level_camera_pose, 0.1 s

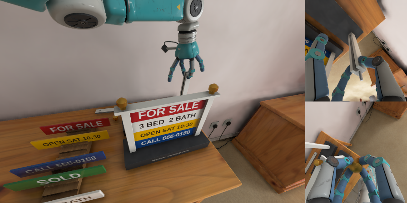R 325 93 179, 9 89 44, -1 44 -90, 21, tips 0 -17 122, 17 0 122, 0 18 123, -18 0 123. L 141 188 436, 17 98 4, -28 1 96, 17, tips 0 15 123, 75 0 122, 0 -16 124, -75 0 122. Base. Head 26 37. Camera 428, 0 60 80, 100 0 0
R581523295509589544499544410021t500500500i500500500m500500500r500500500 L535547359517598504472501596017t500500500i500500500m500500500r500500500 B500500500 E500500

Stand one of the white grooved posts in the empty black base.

R581523295509589544499545410006t500511495i484499491m500483492r515500493 L535549359519598504472501596002t500488494m500519490
